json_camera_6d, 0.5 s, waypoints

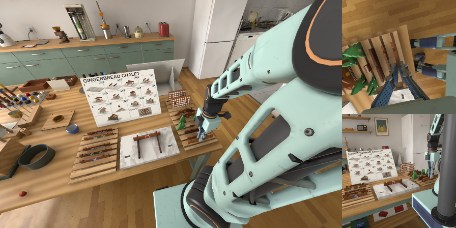R 159 123 603, 0 69 72, 30 69 -66, 7. Base. Camera 1387, 0 -70 -72
{"arm": {"position": [0.159, 0.123, 0.603], "rotation": [0.955, -0.212, 0.207, 0.296, 0.690, -0.660], "gripper": 0.007}, "base": [0.000, 0.000, 0.000]}

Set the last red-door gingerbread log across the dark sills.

{"arm": {"position": [-0.019, 0.130, 0.554], "rotation": [0.959, -0.202, 0.198, 0.283, 0.690, -0.667], "gripper": 0.000}, "base": [0.000, 0.000, 0.000]}
